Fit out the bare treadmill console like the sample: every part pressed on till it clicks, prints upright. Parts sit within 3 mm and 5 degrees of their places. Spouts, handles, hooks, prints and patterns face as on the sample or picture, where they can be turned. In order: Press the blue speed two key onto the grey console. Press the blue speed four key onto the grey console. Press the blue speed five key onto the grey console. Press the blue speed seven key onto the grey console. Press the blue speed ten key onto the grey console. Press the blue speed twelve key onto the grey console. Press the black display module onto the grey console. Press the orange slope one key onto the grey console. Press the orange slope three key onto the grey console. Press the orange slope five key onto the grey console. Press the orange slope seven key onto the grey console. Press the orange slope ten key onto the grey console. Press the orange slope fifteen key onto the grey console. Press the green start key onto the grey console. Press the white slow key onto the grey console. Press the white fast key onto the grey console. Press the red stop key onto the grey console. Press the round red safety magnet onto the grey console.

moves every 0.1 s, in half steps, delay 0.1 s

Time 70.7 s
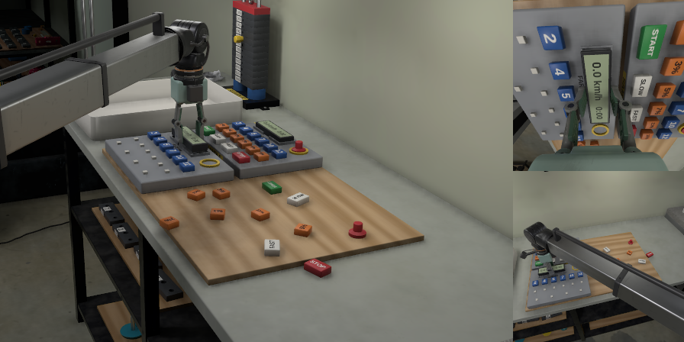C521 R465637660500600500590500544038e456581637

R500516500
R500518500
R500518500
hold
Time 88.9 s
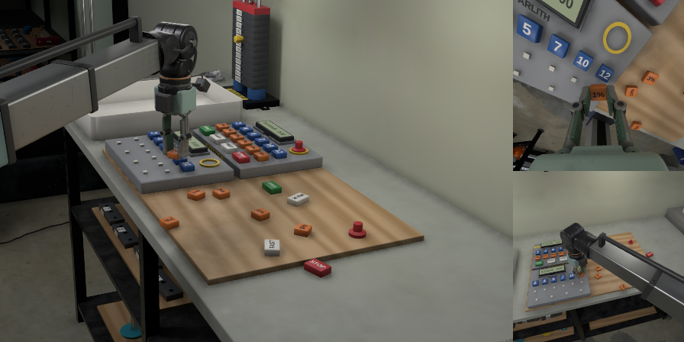C521 R458631626500600499582500442026e449576601

R429500622502540500500
R431500619502542500500
R429500622500542500500
R431500621500540500500
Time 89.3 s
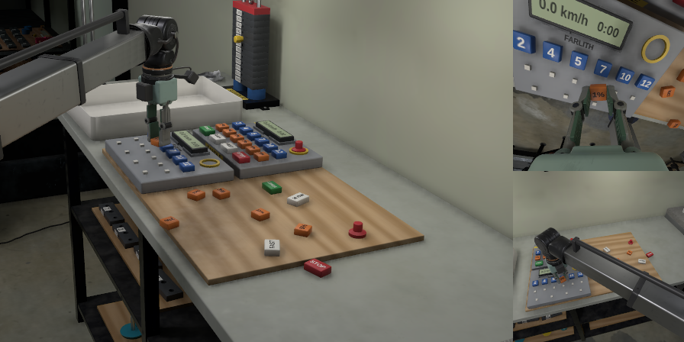C521 R448631642500600500569500427026e440576619

R431500619500540500500
R435500611500538500500
R444502597500534500500
R456508575502528500500
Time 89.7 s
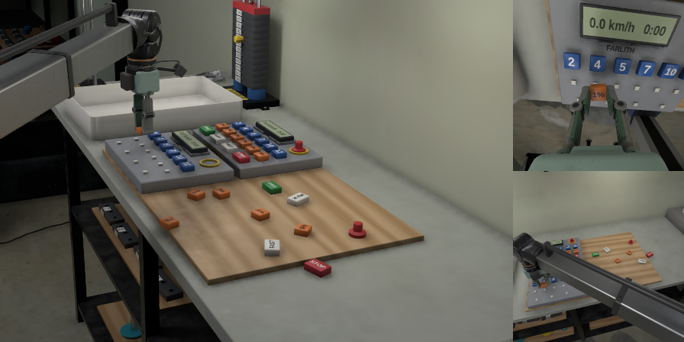C521 R438631660500600499552499414026e431575636

R469514553502522502500
R482514531
hold
R497504505500502500500
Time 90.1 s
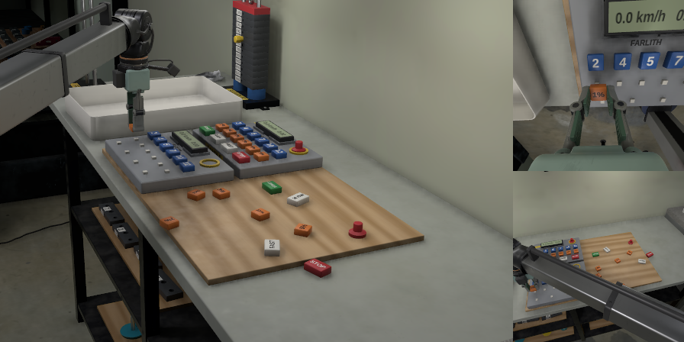C521 R434633667500600500543500410026e428577643

hold
R500500500
hold
hold
hold
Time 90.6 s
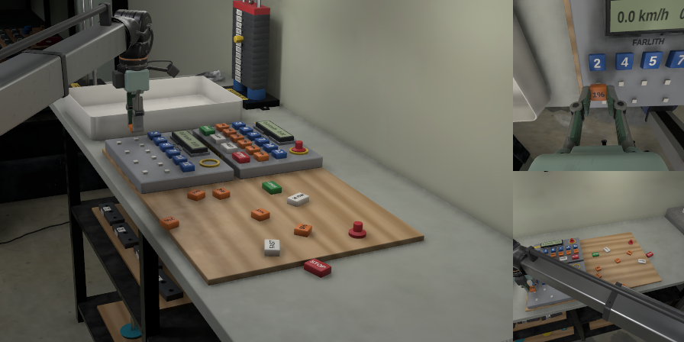C521 R433633667500600500543500410026e427577643

R500512500
R500522500
R500528500
R500526500
R500524500
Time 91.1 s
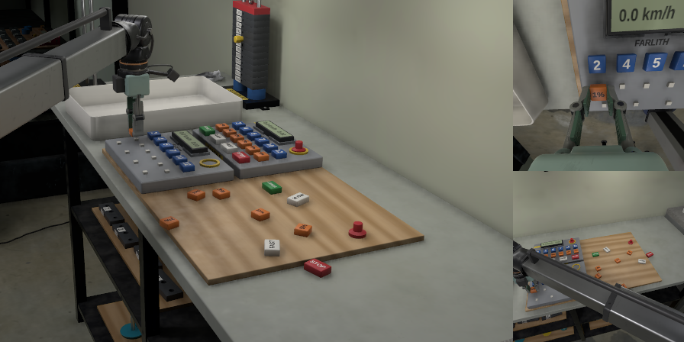C521 R433636667500600500543500410026e427580643

R500522500
R500522500
R500520500
R500516500
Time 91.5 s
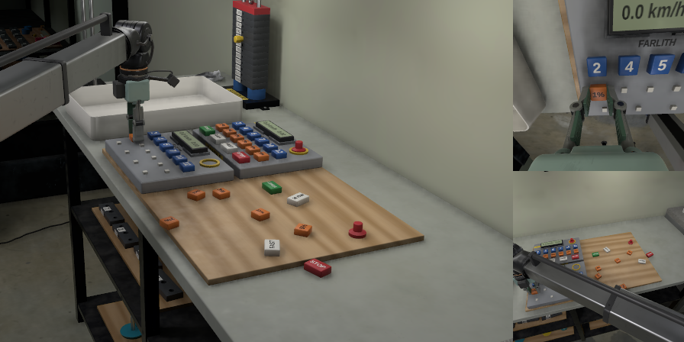C521 R433639667500600501543500410026e427583643

R500516500
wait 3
R500508500
R500500500
R500498500
hold
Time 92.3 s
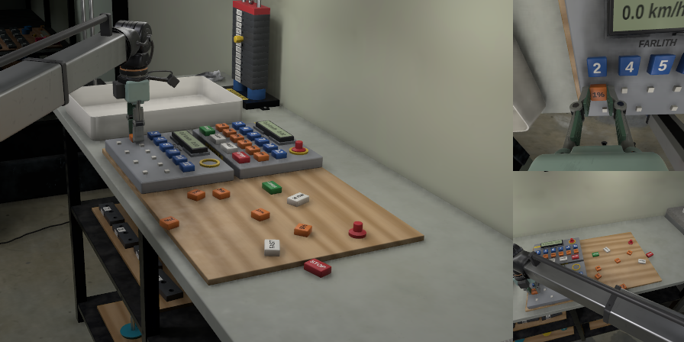C521 R433639667500600500543500410026e427583643

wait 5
R500500500
R500502500500500500510
R500502500500500500508
hold
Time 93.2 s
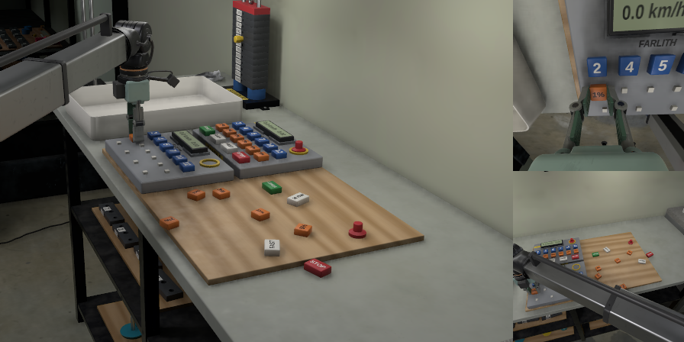C521 R433639667500600501543500410037e427583643

hold
R500496500
R500472500
R502448498
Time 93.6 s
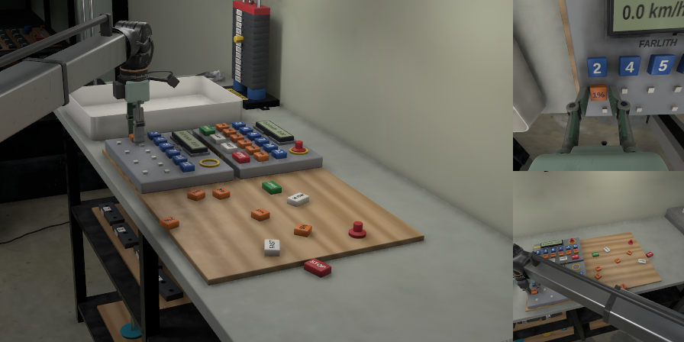C521 R433638667500600500543500410034e427582643

R514448482500498500500
R529466463500496500509
R553486436500494500500
R570496413500492500500
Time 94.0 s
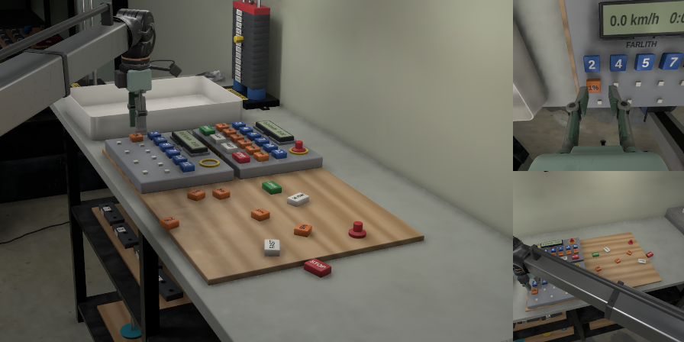C521 R439632661500600500545500411043e431576638

R582500397500492500500
R587500390500490500500
R589500390498490500500
R589500390498490500500
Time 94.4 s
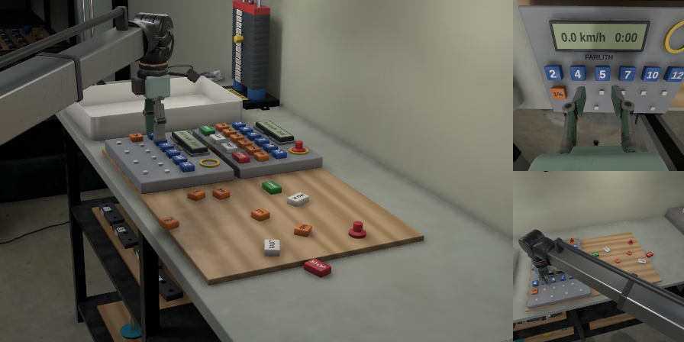C521 R452632645500600500550500413043e442576623

R589500390498490500500
R589500390500490500500
R589500388500490500500
R589500388500490500500
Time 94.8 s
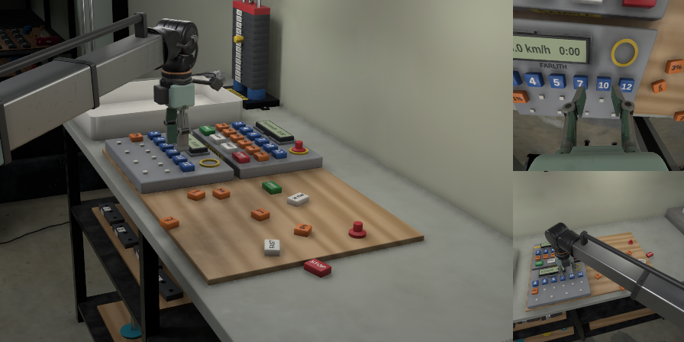C521 R467632627499600500554501416043e455576607

R589504388500490498500
R587508392500490498500
R582518399500490498500
R572530411500492500500
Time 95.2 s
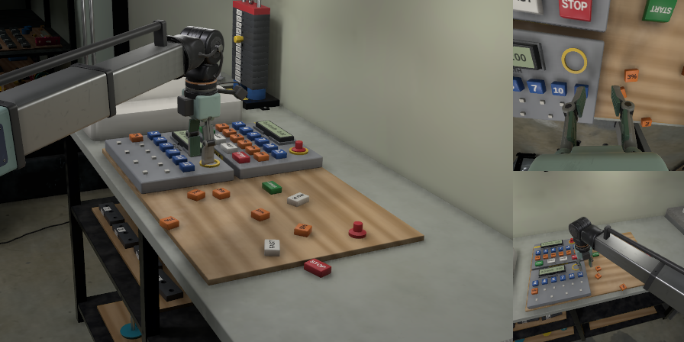C521 R479633612500600500558500419043e466577591

R557536431500494500500
R539538450498496500500
R524526470
hold
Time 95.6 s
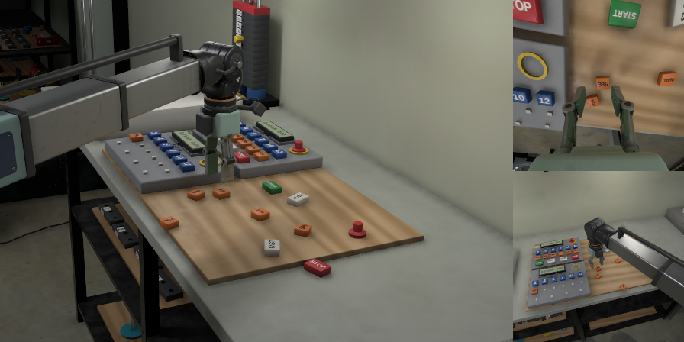C521 R487638603500600500561500421043e473582582

R503506495
hold
hold
hold
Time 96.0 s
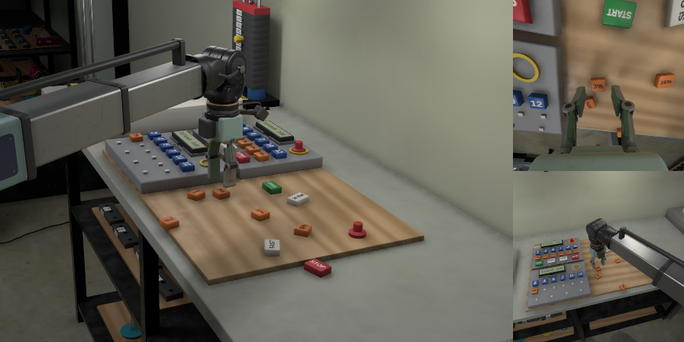C521 R487639603500600500561500421043e473583582

R500514500
R500526500
R500538500
R500538500
R498528500
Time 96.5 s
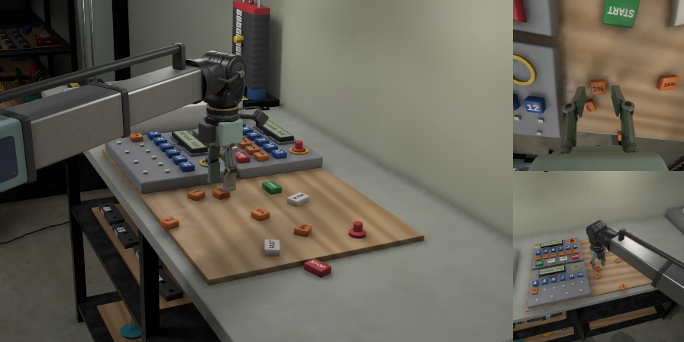C521 R487644603500600500561500421043e473587582

hold
hold
R500502500
R500502500502502500460
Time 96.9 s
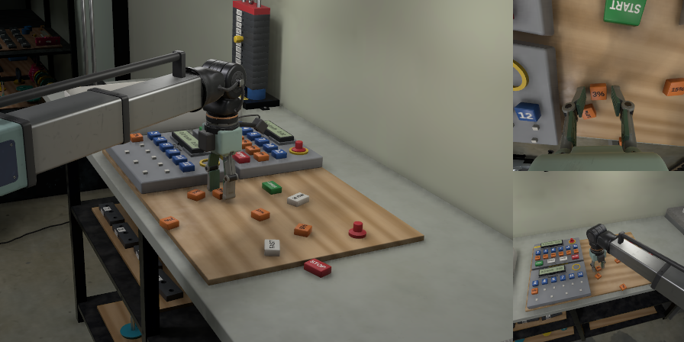C521 R487645603500600500561500421043e473589582

R500502500502502500460
R500500500500500500460
R500500500500500500470
hold
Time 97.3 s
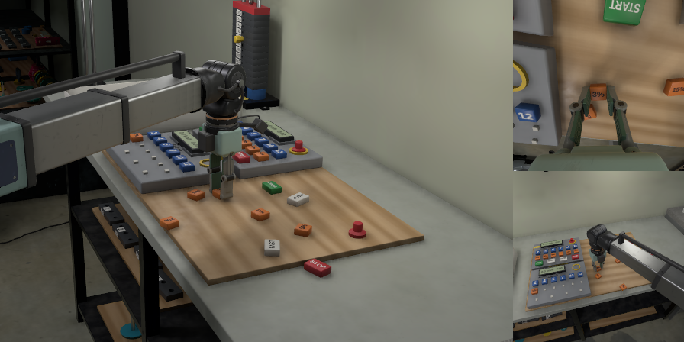C521 R487646603500600500560500420026e473589582

hold
R500484500
R500456500
R493432509
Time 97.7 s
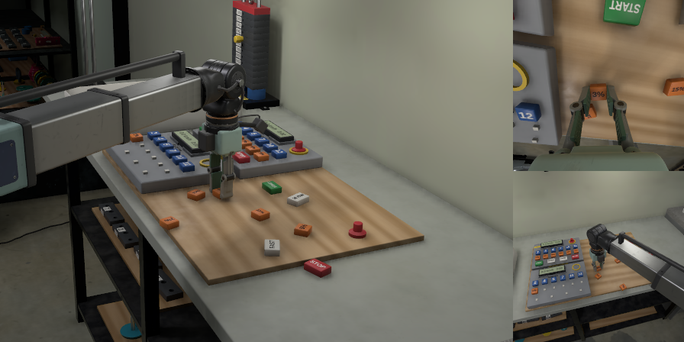C521 R487642603500600500560500420026e473587581

R479418525500502500500
R459428549500504500500
R436450574500508500500
R419472593500510500500
